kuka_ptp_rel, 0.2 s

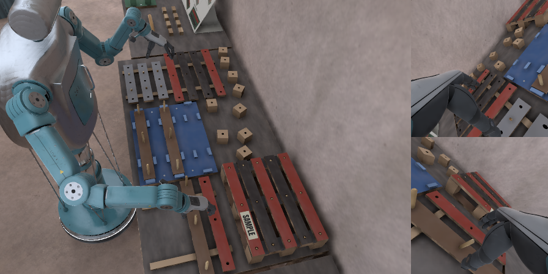R joints 41 45 -24 64 59 -58 -16, 574 -444 111, 0 0 -100, 98 19 0, 82, tips 15 -2 125, 21 95 126, 4 96 126. L joints 18 23 10 132 27 -110 9, 415 320 231, 0 0 -100, -100 0 0, 96, tips 15 12 123, 21 -106 124, 4 -106 125. Torso joints 417. Base. Camera 527 -988 1245, 7 62 -78, 100 -5 5

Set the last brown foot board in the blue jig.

R: PTP_REL {A1 -0.05, A2 -0.08, A3 0.01, A4 -0.23, A5 0.04, A6 0.17, A7 -0.19}
R: GRIP(81.3)
R: SET_index({index_x 0.0, index_y -1.1, index_z 0.0})
R: SET_middle({middle_x 0.0, middle_y -1.1, middle_z 0.0})
